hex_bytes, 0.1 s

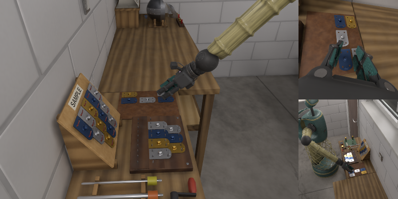R 58 520 826, -66 71 24, 33 0 94, 40. Base. Camera 571, -1 57 82, 100 2 0

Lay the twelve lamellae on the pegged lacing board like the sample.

7E87FE81C800800800A4E800800800
